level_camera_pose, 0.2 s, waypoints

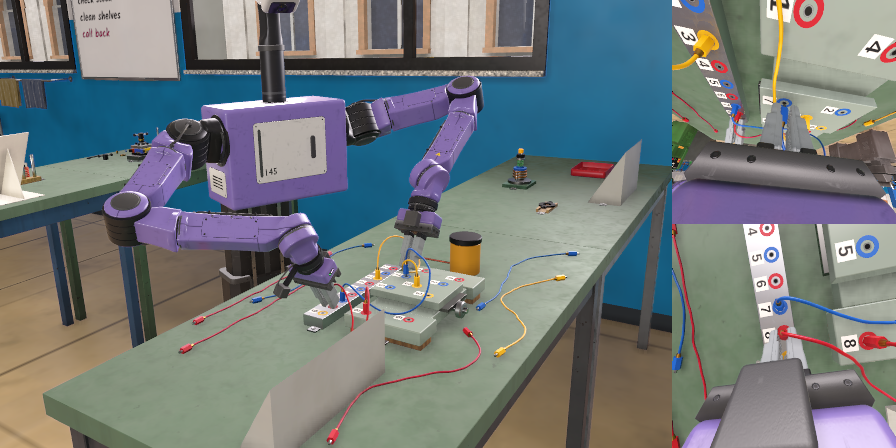R -33 558 1285, 30 86 42, 83 -1 -56, 12. L 150 509 1368, -29 85 -44, 83 -1 -56, 12. Base. Camera 605, -1 29 96, 100 3 0
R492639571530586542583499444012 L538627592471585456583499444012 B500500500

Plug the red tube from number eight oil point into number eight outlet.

R491642570528587541583500444000 L538630592472586458583500444000
